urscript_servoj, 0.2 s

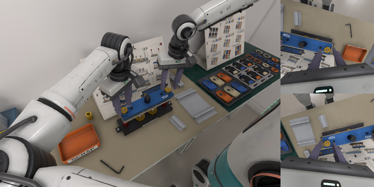R joints 127 1 -131 90 -45 59 86, 444 -4 160, 0 0 -100, 41 91 0, 46. L joints 93 48 -89 105 -87 93 -103, 451 220 160, 0 0 -100, -35 94 0, 46. Torso joints 363. Base. Camera 157 343 605, 54 -37 -76, -54 -84 2
servoj([2.2107, 0.0094, -2.2909, 1.5621, -0.7870, 1.0265, 1.4925]) # right
rq_move(163) # right
servoj([1.6289, 0.8450, -1.5488, 1.8321, -1.5128, 1.6233, -1.7924]) # left
rq_move(163) # left
set_torso([0.363])
set_base([0.000, 0.000, 0.0000])

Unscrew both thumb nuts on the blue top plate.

servoj([2.1836, 0.0088, -2.2987, 1.5794, -0.8264, 0.9888, 1.5200]) # right
rq_move(243) # right
servoj([1.6028, 0.8486, -1.5643, 1.8463, -1.5474, 1.5922, -1.7837]) # left
rq_move(243) # left
set_base([0.000, 0.000, 0.0005])
